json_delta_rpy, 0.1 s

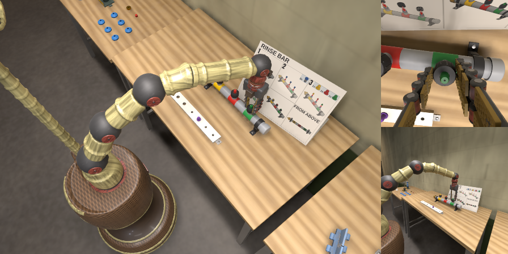R 731 -203 116, 0 0 -100, 19 -98 0, 36. Base. Camera 163 -658 1208, 23 43 -87, 81 -58 -7

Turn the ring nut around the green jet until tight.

{"arm": {"rotation": {"roll": 0.1, "pitch": 0.0, "yaw": -0.1}, "grip": 0.37}}
